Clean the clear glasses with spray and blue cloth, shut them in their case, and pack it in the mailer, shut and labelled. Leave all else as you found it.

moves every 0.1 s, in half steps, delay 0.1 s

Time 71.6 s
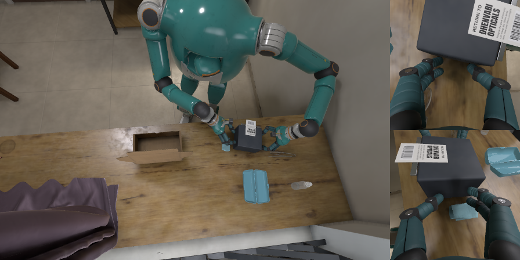C570 R559733326571565473478483404044t500469646i512531647m488530647e470725392 L597735321453588502496495600045t500532646i512470647m488470647e658681387

R512510504498500482500i500493499 L486498499496496490500
R510506505498500485500 L490500499498496492500
R503502505 L495500499t500499500
R496500505i500492499 L499500498t500499500
R486500504i500494499 L504502500
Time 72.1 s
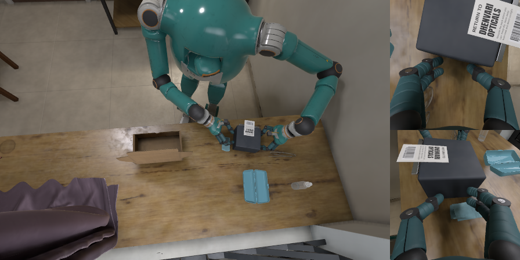C570 R558736326577558472477484404042t500469646i512527646m488530647e468727397 L596735321460591500495497600044t500531646i512470647m488470647e658679385

R482500502t500499500i500501500 L508500498
Rt500501500i500505501
Rt500502499i500506501
L501500502
hold
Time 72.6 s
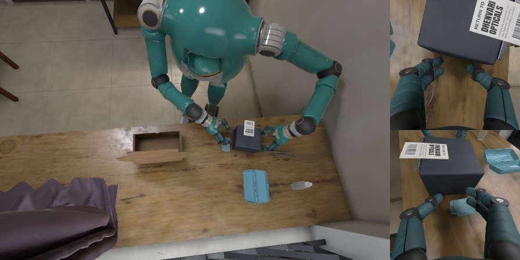C570 R556736327577557472477484404044t500468646i512528647m488530647e466727398 L597735321459591500494498600044t500531646i512470647m488470647e658679386

R491490501 L500486500
R479470501 L502460499
R466450498502502499500t500501500i500499500m500499500 L508436498498496501500t500508500i500493500m500493500
R451436492503508498500t500509498i500493498m500493498 L517424490496488505500i500492500m500492500
R442432486505514497500t500501500i500498500m500499500 L523434484491478508500
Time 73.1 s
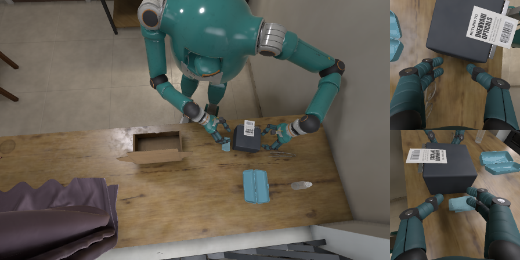C570 R550728326577557471475485404043t500469645i512529647m488530647e463726396 L599724320458591497491499600049t500534646i512468647m488468647e660674387

R436434476505518497500t500510498i500492499m500492499 L527458479489472509500
R435436470507522496500t500499501i500500501m500500501 L528478476488468512500
R434438468507522496500t500505500i500497500m500497500 L528490476487466513500t500501500
R434440468507522496500t500497502i500503501m500502501 L526496477486468511500
R435440467507524496500i500502500 L526500477486468511500
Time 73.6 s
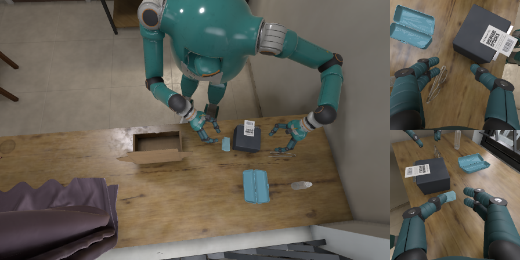C570 R532710318572557460457492410031t500476645i512524646m488525646e458723390 L606716314453585475463507593059t500539646i512463647m488463647e659679398

R439442469507524496500t500497500 L525504475486466511500
R447448474507520496500t500498500i500501500 L525504475486466511500
R453456477506516499500 L525504475486468511500
R460464480504514500500 L526504477487468510500
R473474486503510498500 L526502477487468510500
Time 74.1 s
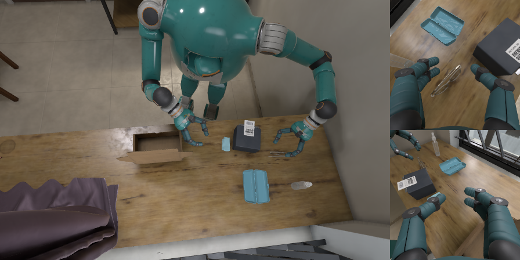C570 R516695310565557450440499420035t500473646i512526646m488526647e455718382 L613716306457575450435513575059t500539646i512463647m488463647e655688407

R487488494 L525502475486468511500
L525504475486468511500
L523504477486468511500
L523502477486466511500
L525502475487466513500
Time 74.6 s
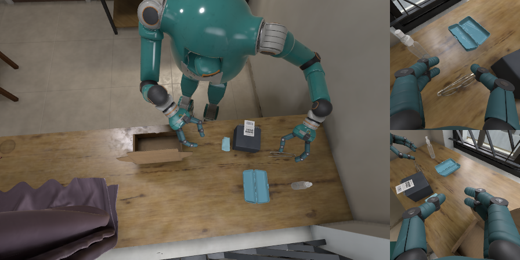C570 R513693309564557449438500422036t500473646i512526647m488526647e455717381 L620717299468563429414513550059t500539646i512462647m488463647e648698413

L525504475486466511500
L525504475487468510500
L523504477487468510500
L524504474486466511500
L524504474486466511500
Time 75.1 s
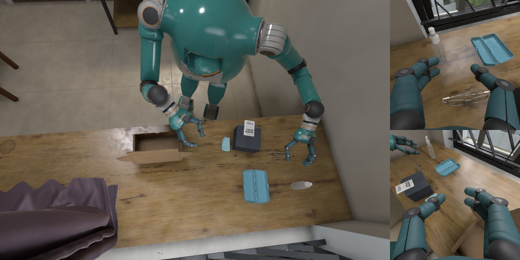C570 R513693309564557449438500422036t500473646i512526647m488526647e455717381 L628717292487551415402507519059t500539646i512462647m488463647e636712413

L524504474486468511500
L518502480489474509500
L509502492496486505500
hold
L500500500
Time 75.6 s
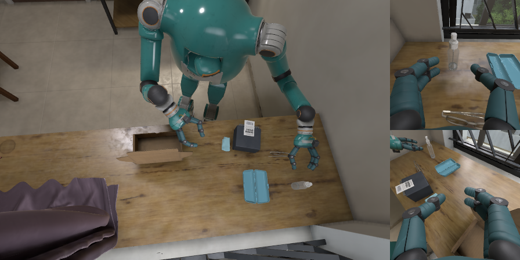C570 R513693309564557449438500422036t500473646i512526647m488526647e455717381 L633718287503542410400500497059t500539646i512462647m488463647e626720409

hold
L499504491500492500500t500498500i500502500m500502500
L497514476503478501500t500494499i500504499m500504499
R500500500 L494522464504466500500t500498500i500502500m500502500
L493524458504462500500
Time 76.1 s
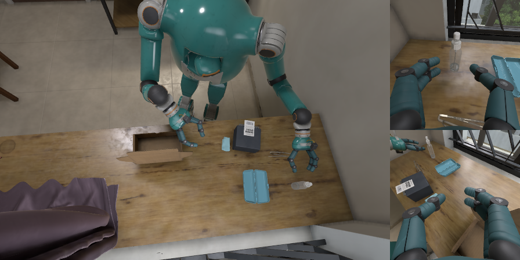C570 R514693309564557449438500422036t500473646i512526647m488526647e455717381 L632720282516544412402500482053t500535645i512465646m488465646e617726401

L495528454505466501500t500499500i500501500m500501500
L505532450505474501500t500495500i500504500m500504500
L510530452503484501500t500499500i500501500m500501500
L514524461t500495500i500504500m500504500
L510516475t500501500i500501500m500501500
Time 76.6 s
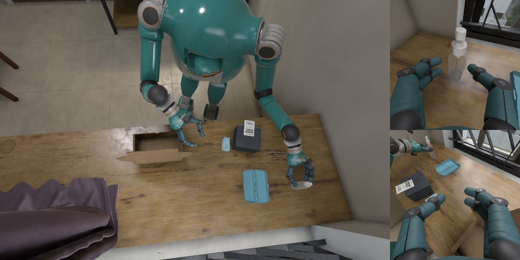C570 R514693309564557449438500422036t500473646i512526647m488526647e455717381 L634728270532547418407500463049t500533645i512467646m488467646e603730385

L505508490
Lt500501500
hold
Lt500495500i500505500m500505500
hold
Lt500495500
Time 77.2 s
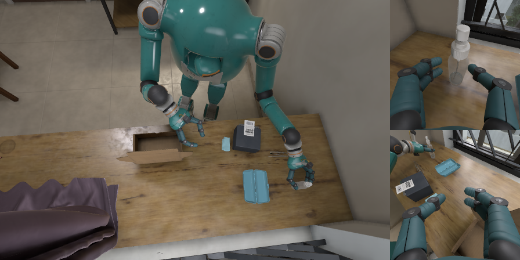C570 R514693309564557449438500422036t500473646i512526647m488526647e455717381 L634729268532547418407500463045t500532645i512470646m488470646e603730385

Lt500495500i500505500m500504500
Lt500495500i500505500m500504500
Lt500495500m500504500
Lt500495500i500505500m500504500
Lt500500501i500505500m500504500
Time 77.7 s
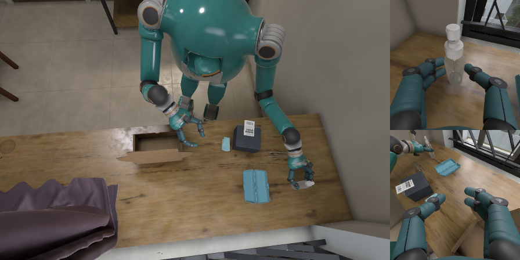C570 R514693309564557449438500422036t500473646i512526647m488526647e455717381 L634729268532547418407500463032t500525645i512476647m488476646e603730385

Lt500501500i500499500m500504500
Lt500496499i500501500m500501500
Lt500490497i500503499m500502499
Lt500486496i500508498m500505498
Lt500488496i500509497m500507498
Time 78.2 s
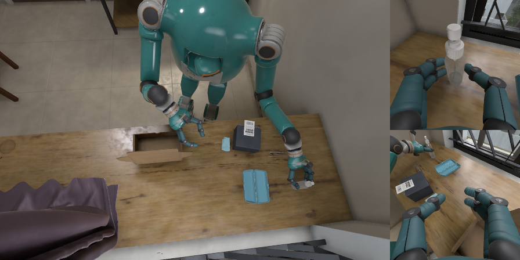C570 R514693309564557449438500422036t500473646i512526647m488526647e455717381 L634729268532547418407500463030t500523645i512476647m488477647e603730385

Li500510497m500509497
Lm500509498
hold
hold
hold
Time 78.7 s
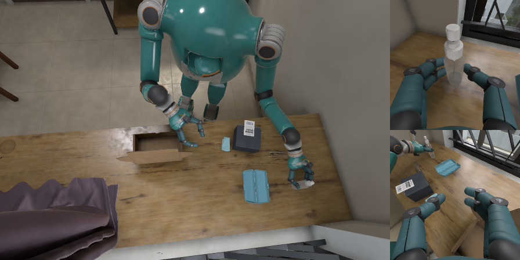C570 R514693309564557449438500422036t500473646i512526647m488526647e455717381 L634729268532547418407500463028t500522645i512477646m488477646e603730385

hold
hold
hold
hold
L500484500
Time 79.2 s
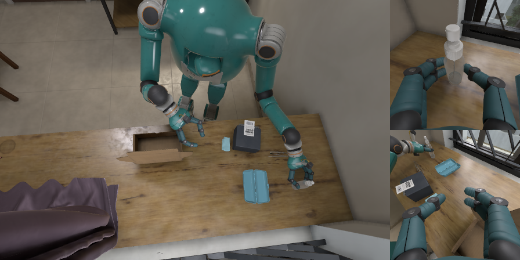C570 R514693309564557449438500422036t500473646i512526647m488526647e455717381 L634729268532547418407500463028t500522645i512477646m488477646e603730385

L499466498
L499454498
L500454500
L500470500
hold
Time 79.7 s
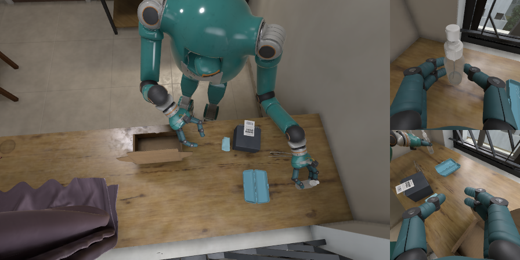C570 R514693309564557449438500422036t500473646i512526647m488526647e455717381 L634719268532547418407500463028t500522645i512477646m488477646e605728380

L501500502
hold
L500500500
hold
Le520494506
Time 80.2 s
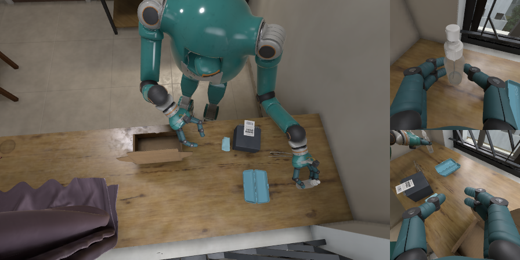C570 R514693309564557449438500422036t500473646i512526647m488526647e455717381 L634719268532547418407500463028t500522645i512477646m488477646e605728381

Le549486512
L500498500e566478516
Le569472514
Le568468512
L500500500500500500500e565466510
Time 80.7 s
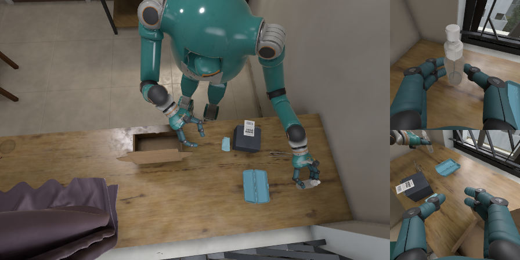C570 R514693309564557449438500422036t500473646i512526647m488526647e455717381 L634719268532547418407500463028t500523645i512477646m488477646e622722384

Le545472505
L500500500
hold
hold
hold
